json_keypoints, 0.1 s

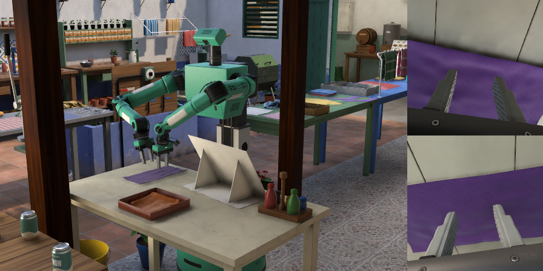R 529 -95 70, 0 24 -97, -100 3 1, 47. L 537 27 69, -2 -6 -100, 100 -3 -1, 47. Base. Camera 2434 1944 887, -74 -63 -24, -65 76 -1
{"right": {"points": [528.9, -123.8, 186.0, 562.3, -95.8, 69.3, 495.7, -93.8, 69.8]}, "left": {"points": [538.6, 34.7, 188.4, 570.1, 26.1, 68.2, 503.3, 28.3, 69.1]}, "base": [0.0, 0.0, 0.000]}

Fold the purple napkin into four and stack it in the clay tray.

{"right": {"points": [529.2, -123.5, 182.1, 562.6, -95.6, 65.4, 496.0, -93.5, 65.9]}, "left": {"points": [539.0, 34.9, 183.6, 570.4, 26.4, 63.3, 503.6, 28.5, 64.3]}}
